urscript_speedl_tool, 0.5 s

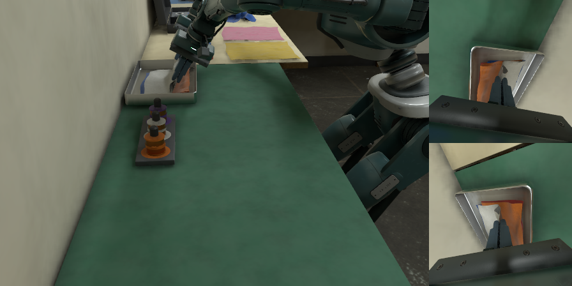R -118 388 1393, -46 87 -19, 88 48 5, 2. L -109 388 1191, -48 87 15, -88 -48 -5, 2. Base. Camera 449, -1 45 89, 100 1 0

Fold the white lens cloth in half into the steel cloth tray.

speedl(in_tool([0.002, 0.035, 0.015, -0.11, -0.01, 0.02]), a=5) # right
rq_move(255) # right
speedl(in_tool([0.003, -0.034, 0.015, 0.10, 0.00, -0.02]), a=5) # left
rq_move(254) # left
set_base([0.000, 0.000, 0.000])
